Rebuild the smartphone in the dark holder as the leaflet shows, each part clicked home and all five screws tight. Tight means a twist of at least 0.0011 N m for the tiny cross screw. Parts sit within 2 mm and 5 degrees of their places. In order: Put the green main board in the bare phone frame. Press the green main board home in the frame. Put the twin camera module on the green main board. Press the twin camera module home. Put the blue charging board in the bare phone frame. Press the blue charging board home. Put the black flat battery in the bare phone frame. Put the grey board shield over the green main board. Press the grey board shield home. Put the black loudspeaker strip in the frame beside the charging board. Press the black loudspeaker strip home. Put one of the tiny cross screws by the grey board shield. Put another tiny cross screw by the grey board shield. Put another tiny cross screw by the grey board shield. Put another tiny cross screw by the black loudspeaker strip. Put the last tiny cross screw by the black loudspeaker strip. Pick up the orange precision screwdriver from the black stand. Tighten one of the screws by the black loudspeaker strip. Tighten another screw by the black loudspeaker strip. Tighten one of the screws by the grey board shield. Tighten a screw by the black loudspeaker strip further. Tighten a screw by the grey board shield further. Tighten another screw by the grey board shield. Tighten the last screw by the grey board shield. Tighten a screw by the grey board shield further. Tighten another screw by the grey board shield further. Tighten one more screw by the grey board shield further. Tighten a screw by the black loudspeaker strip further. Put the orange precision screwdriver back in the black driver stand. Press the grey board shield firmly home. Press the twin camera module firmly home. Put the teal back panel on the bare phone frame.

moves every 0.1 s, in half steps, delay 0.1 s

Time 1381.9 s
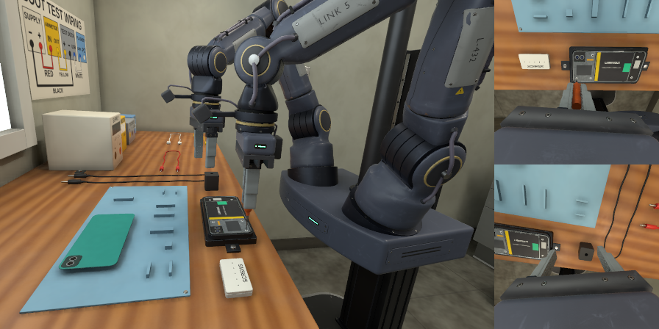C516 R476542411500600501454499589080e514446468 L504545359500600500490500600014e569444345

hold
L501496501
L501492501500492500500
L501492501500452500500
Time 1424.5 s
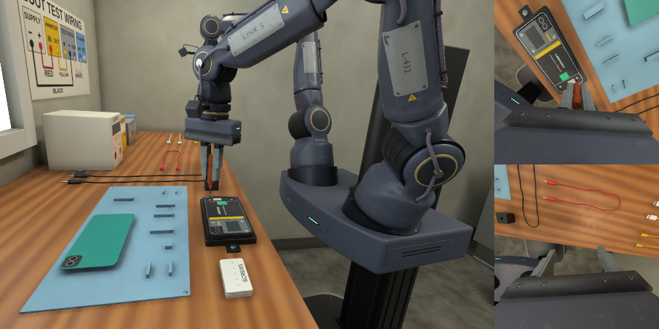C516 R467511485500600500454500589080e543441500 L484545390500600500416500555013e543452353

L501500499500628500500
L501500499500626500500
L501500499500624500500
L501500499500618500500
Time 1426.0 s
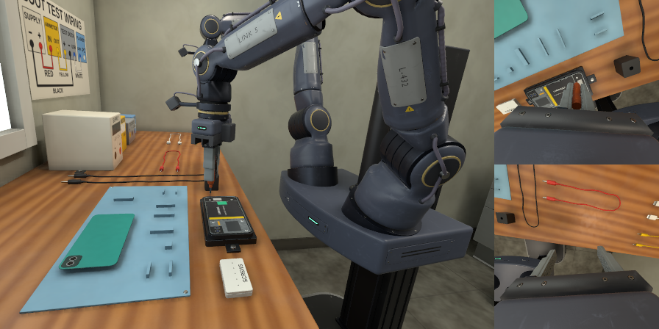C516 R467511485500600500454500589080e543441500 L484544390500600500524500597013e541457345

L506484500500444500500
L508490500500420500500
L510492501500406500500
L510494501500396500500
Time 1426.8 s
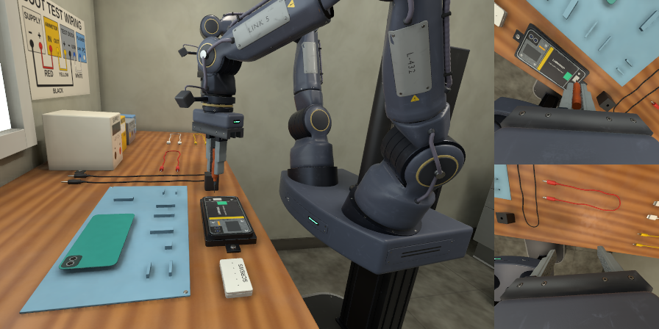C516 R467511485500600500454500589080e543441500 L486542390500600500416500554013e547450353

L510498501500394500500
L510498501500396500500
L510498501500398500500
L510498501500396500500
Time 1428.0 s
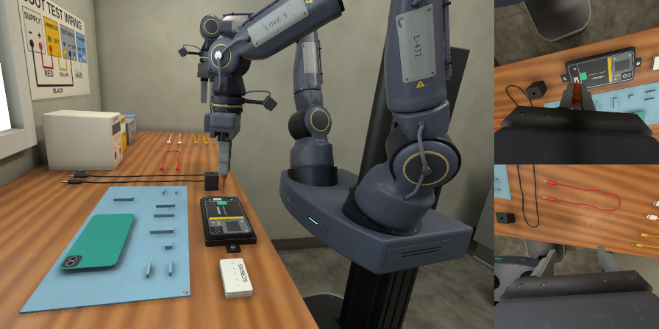C516 R467511485500600500454500589080e543441500 L491542391500600500509500400013e554443367

L510500501500394500500
L510500501500394500500
L509500503500398500500
L509500503500396500500
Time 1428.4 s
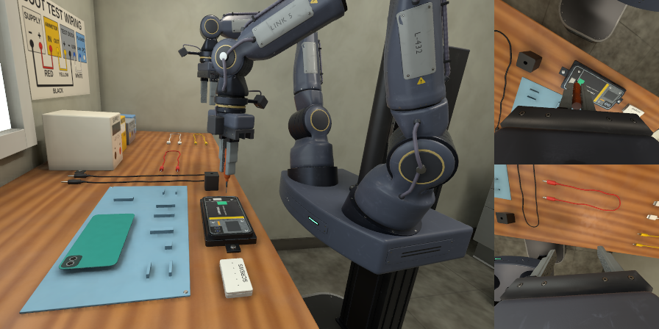C516 R467511485500600500454500589080e543441500 L492542392500600500574500433013e556442372

L510502501500394500500e509494537
L510502501500396500500
L510502501500396500500
L508502500499398501500
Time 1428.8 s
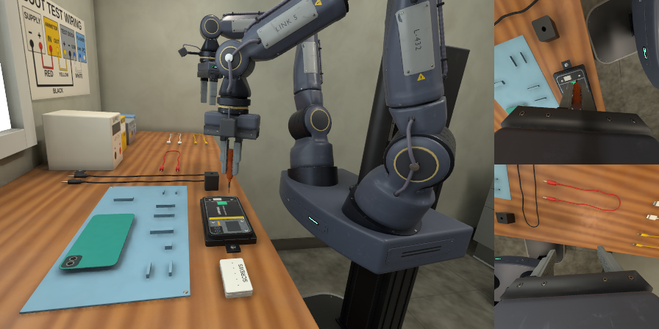C516 R467511485500600500454500589080e543441500 L494542392500600500600500501013e558441379

L508504500499396501500
L508504500500396500500
L508504500500398500500
L507504501500406500500
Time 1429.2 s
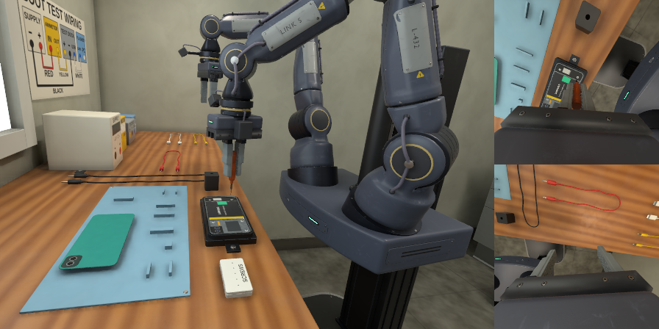C516 R467511485500600500454500589080e543441500 L495543392500600500573500569013e560441386

L506504503500420500500
L504504501500438500500
L504504499500458500500e501504528
L503502497500478500500
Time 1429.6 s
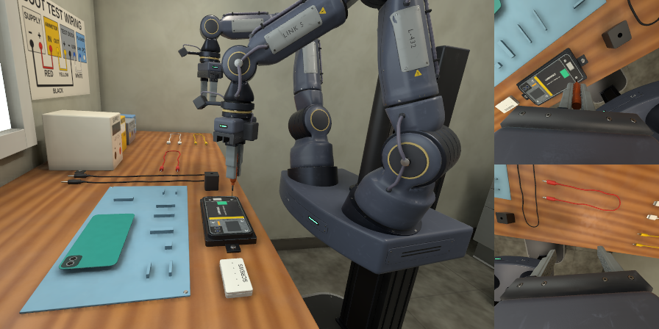C516 R467511485500600500454500589080e543441500 L496544393500600500535500594013e560441393

hold
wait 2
L503502500
L503504500
hold
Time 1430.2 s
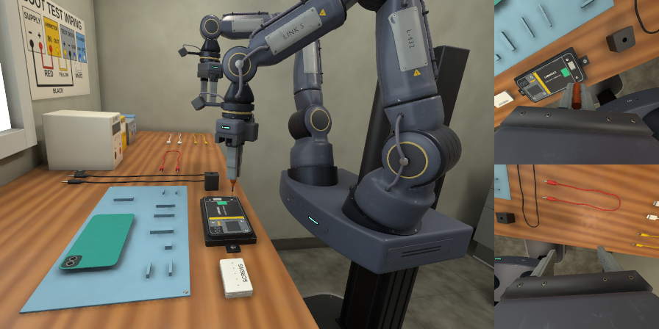C516 R467511485500600500454500589080e543441500 L496545393500600500532500595013e560442394

L501502499
hold
hold
L503500500
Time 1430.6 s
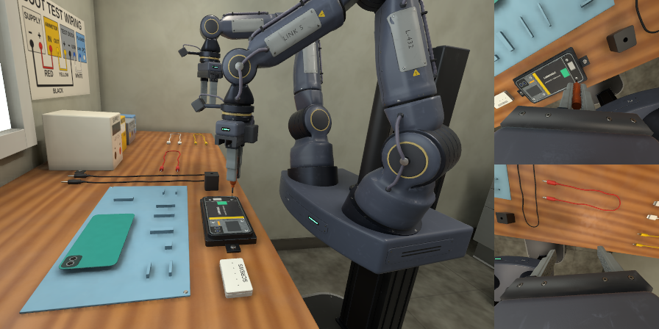C516 R467511485500600500454500589080e543441500 L496545393500600500532500595013e560442394

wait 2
L501500499501548501500
L501500499501598501500
L503500497500622500500
L503500497500626500500
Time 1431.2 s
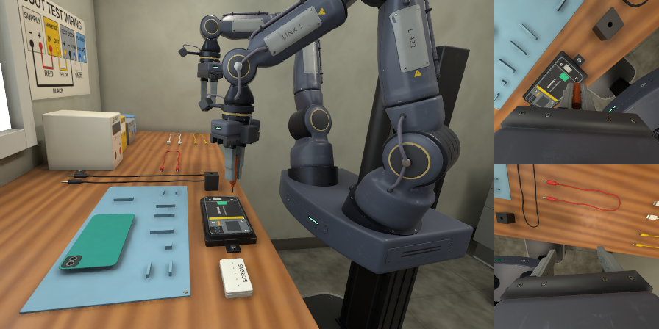C516 R467511485500600500454500589080e543441500 L496545393500600500576500565013e559441387

L503500500500628500500
L501500499500626500500
L503500500500626500500
L501500499500628500500
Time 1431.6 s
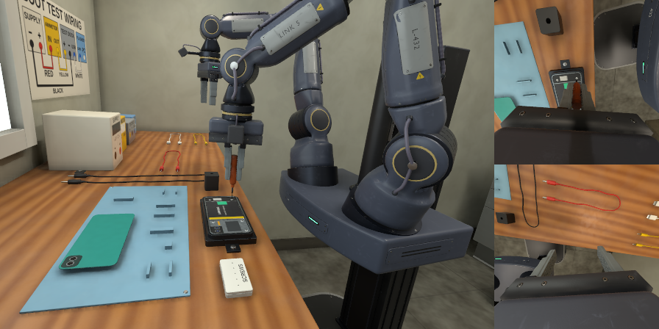C516 R467511485500600500454500589080e543441500 L496545393500600500598500481013e558441378

L501500499500626500500
L501500499500628500500
L503500500500626500500
L503500500500626500500
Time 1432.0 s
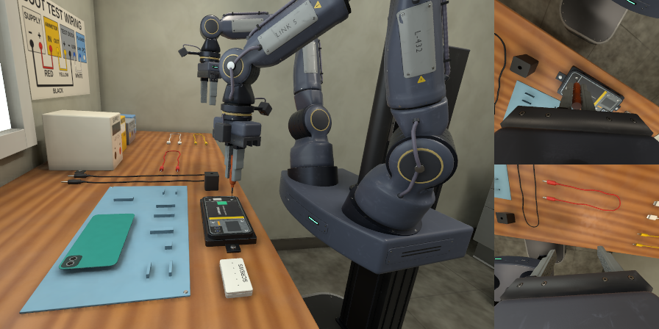C516 R467511485500600500454500589080e543441500 L495545393500600500546500411013e556442370

L503500500500626500500
L503500500500626500500
L503500500500628500500
L503500500500624500500
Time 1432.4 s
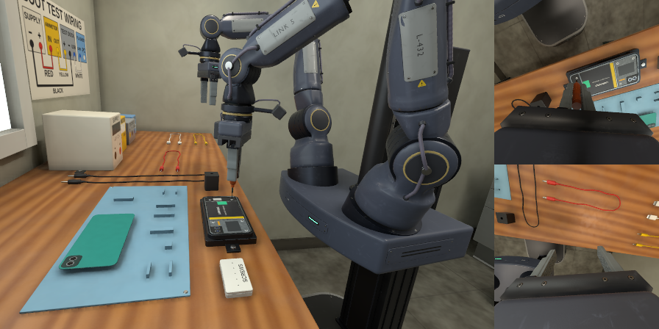C516 R467511485500600500454500589080e543441500 L496545393500600500460500409013e554443364

L501500499500626500500
L501500499500626500500
L503500500500626500500
L503500500500626500500
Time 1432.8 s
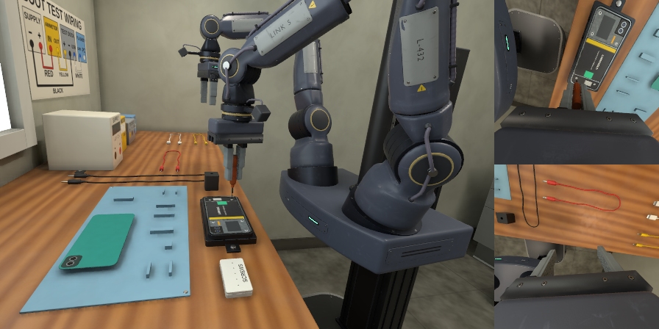C516 R467511485500600500454500589080e543441500 L496545393500600500403500474013e552445358

L503500500500626500500
L503500500500628500500
L503500500500626500500
L503500500500626500500
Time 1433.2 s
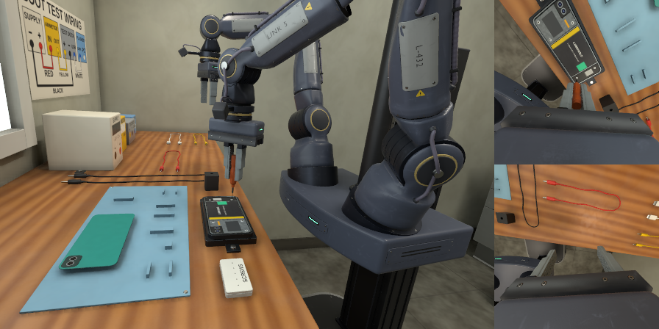C516 R467511485500600500454500589080e543441500 L496545393500600500420500560013e550448352

L501500499501624501500
L501500499501624501500e494514477
L501500499500628500500
L503500500500620500500
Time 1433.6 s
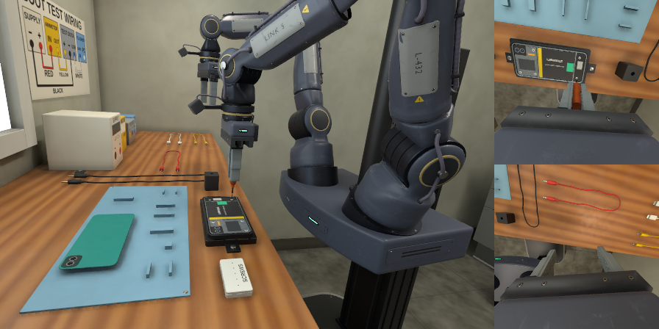C516 R467511485500600500454500589080e543441500 L496545393500600500495500600013e549451347

L503500500500578500500
hold
hold
L501500499500500500500
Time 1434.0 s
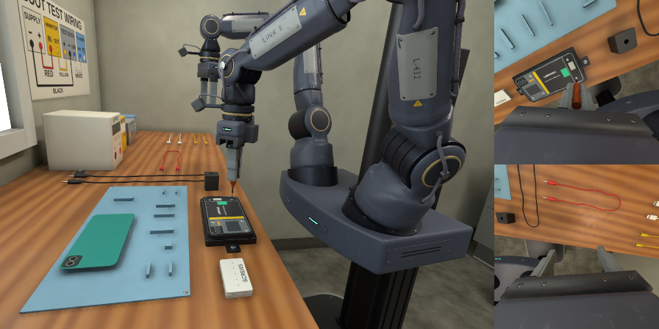C516 R467511485500600500454500589080e543441500 L496545393500600500529500596013e548453345

hold
hold
L503488500
L501476501500498500500
L495458511500486500500
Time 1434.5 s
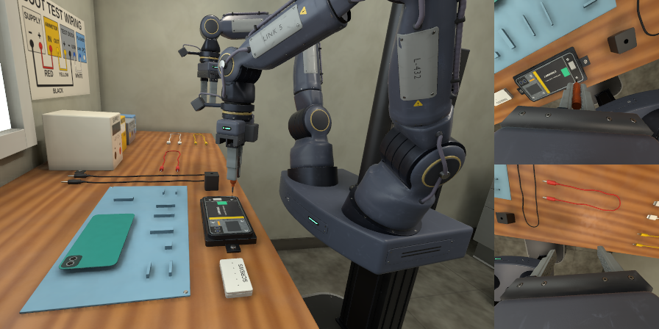C516 R467511485500600500454500589080e543441500 L496543393500600500529500596013e549452345

L486450526500470500500
L475454546500450500500
L466466564500436500500
L459480577500428500500
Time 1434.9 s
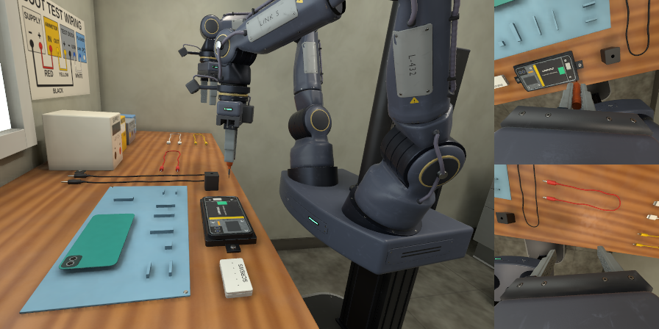C516 R467511485500600500454499589080e543441500 L491535401501600500498500600013e546451351

L458492579499428501500
L460502570500436503500
L466510561501442501500
L478514543501458501500
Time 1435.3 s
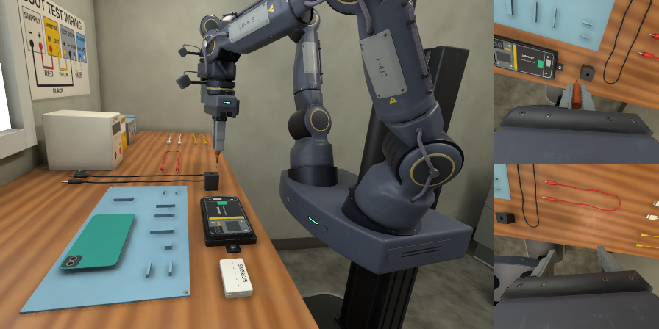C516 R467511485500600500454499589080e543441500 L482535416500600500453500588013e536454364

L488514527500474500500
L495508511500488500500
hold
L501500499
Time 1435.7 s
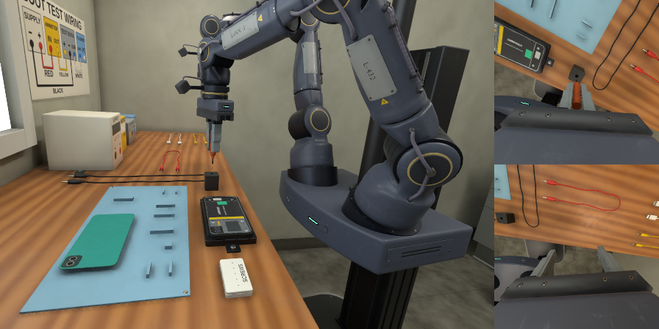C516 R467511485500600500454500589080e543441500 L480537420501600500442500582013e534455367

hold
hold
L501508499
L501520499
L503542497
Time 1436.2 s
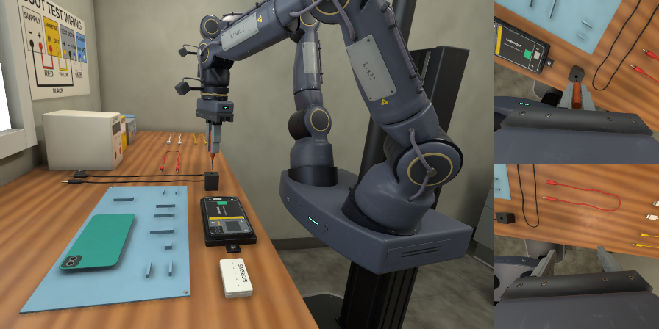C516 R467511485500600500454500589080e543441500 L480539420501600500443500582013e533456368

L504558499
L503550500
L501530499500500503515
L501512499
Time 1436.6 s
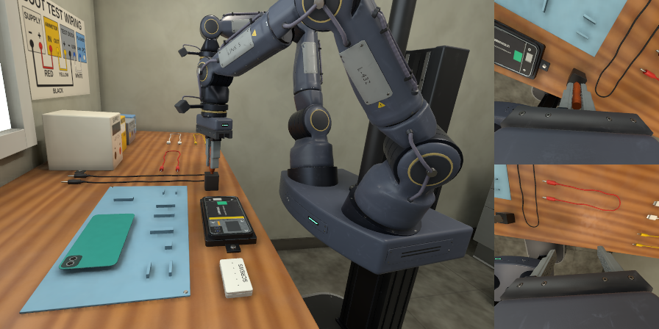C516 R467511485500600500454500589080e543441500 L480549420500600500443500582013e530458368

hold
hold
hold
hold
L503478500
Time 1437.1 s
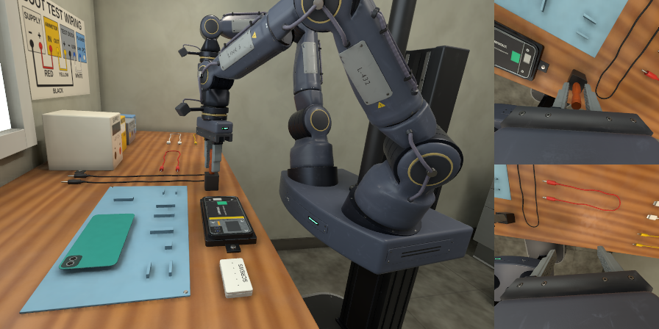C516 R467511485500600500454500589080e543441500 L480549420500600500443500582028e530458368

L503452500
L503420500
L504410493500498500480
L511434469500490500500
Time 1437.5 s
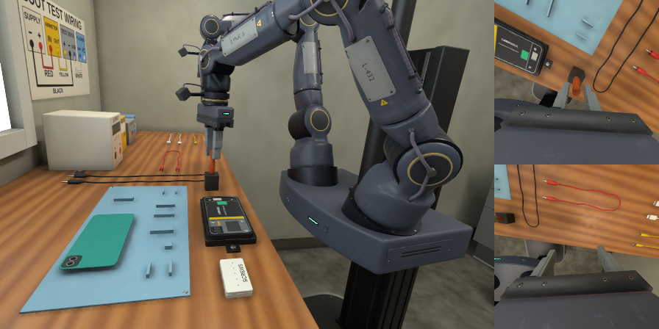C516 R467511485500600500454500589080e543441500 L480536420499600500442500582028e535454367

L519474440500478500500
L525508416500460497500
L529522406501446499500
L531532399500440500500
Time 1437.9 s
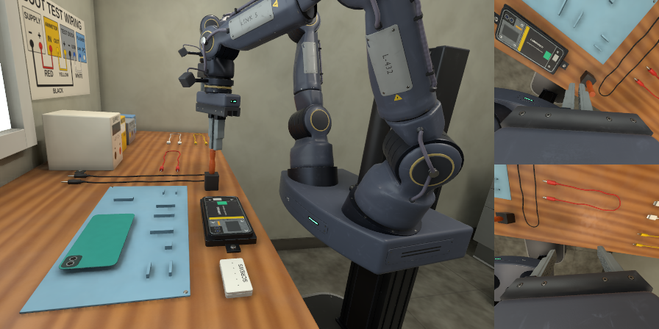C516 R467511485500600500454500589080e543441500 L484535405500600500424500564007e543450359

L532534400500440500500
L531536402500440500500
L531536402500438500500
L529538403500438500500
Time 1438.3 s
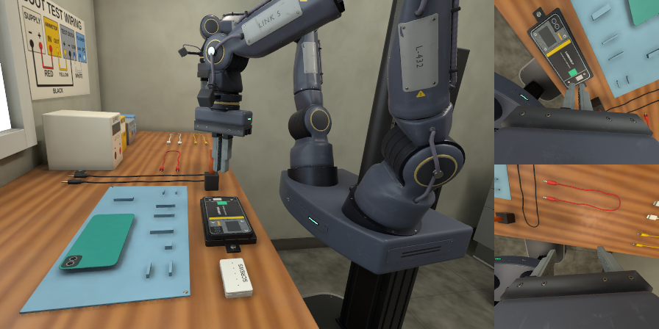C516 R467511485500600500454500589080e543441500 L490542384500600501404500526007e552447352

L529540406499440499500
L528538413499446499500
L524534426500452500500
L517528445500466500500
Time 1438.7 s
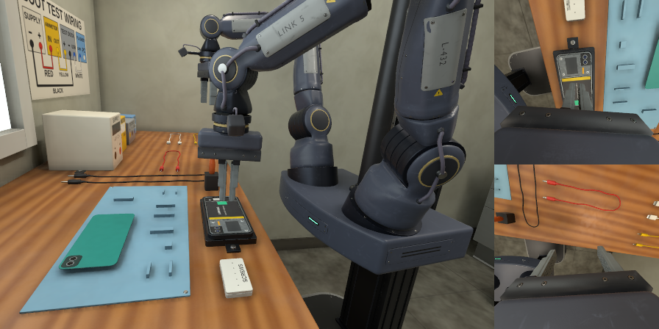C516 R467511485500600500454500589080e543441500 L495550367500600501401500487007e557447348

L512522464500480500500
L507514481499490501500
hold
hold
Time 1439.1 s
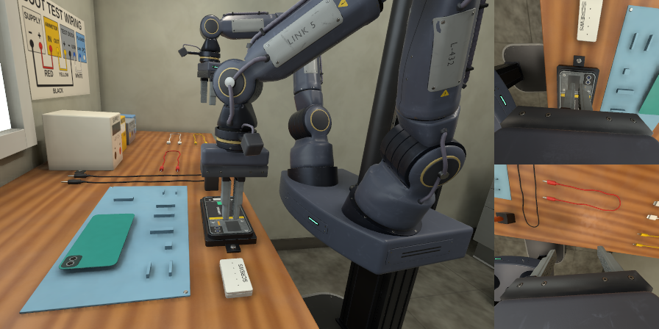C516 R467511485500600500454500589080e543441500 L496553362499600500403499477007e558447347

hold
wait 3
L500498500
hold
hold
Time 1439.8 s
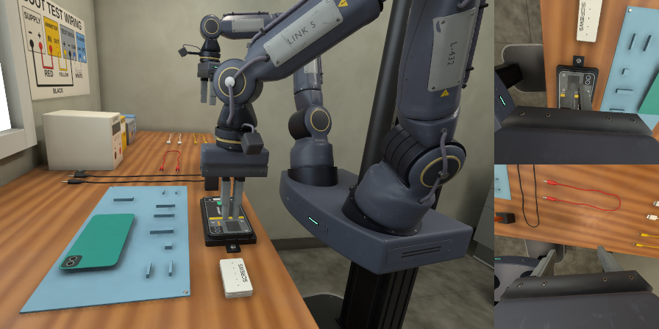C516 R467511485500600500454500589080e543441500 L496553362499600500403499477007e558447347

L501500501
L501502501
L504512501
L506524500
L506524500
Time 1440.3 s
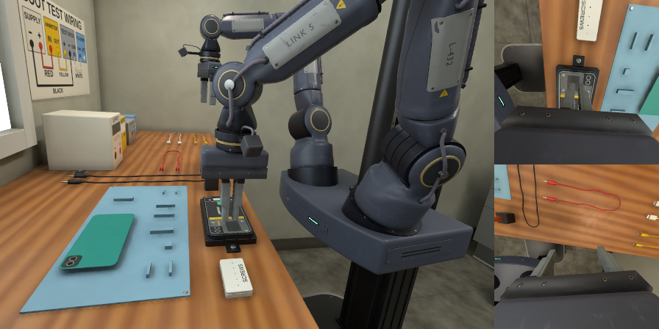C516 R467511485500600500454500589080e543441500 L497556362499600500403499477007e556448347

L503514500
L501508501
L501508501
hold
